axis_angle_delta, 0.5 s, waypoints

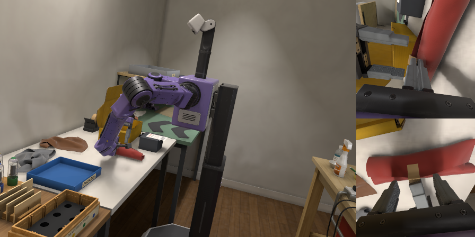R 385 175 83, -2 27 -96, -100 -6 0, 69. L 385 202 58, 16 -94 -29, -2 30 -96, 2. Base. Camera -161 1491 554, 19 -96 -22, -96 -23 17

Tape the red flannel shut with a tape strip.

right position: -0.1 3.1 -1.4; rotation: 0.99 0.13 -0.06 1.2
left position: 0.0 -0.1 0.0; rotation: 0.59 -0.80 0.12 0.1; gripper: 0.3
base: 0.0 0.0 0.1
